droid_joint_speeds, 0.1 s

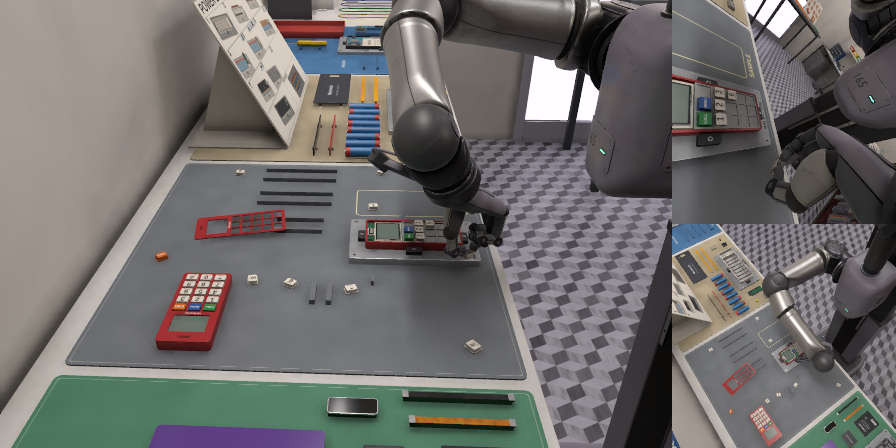R joints 102 2 75 98 130 92 53, 290 87 39, 1 6 -100, -82 -57 -4, 3, tips 14 27 91, 15 50 92, 5 37 57, -8 34 51. Torso joints 726. Base. Camera 417 764 473, 5 -86 -50, -100 -6 -1

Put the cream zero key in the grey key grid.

[0.07, 0.31, 0.01, 0.55, -0.51, 0.21, -1.09, 1.00, 0.000, 0.000, 0.000, 0.000, 0.000, 0.000, 0.000, 0.000, 0.000, 0.000, 0.000, 0.000, 0.001, 0.000, 0.000, 0.00]
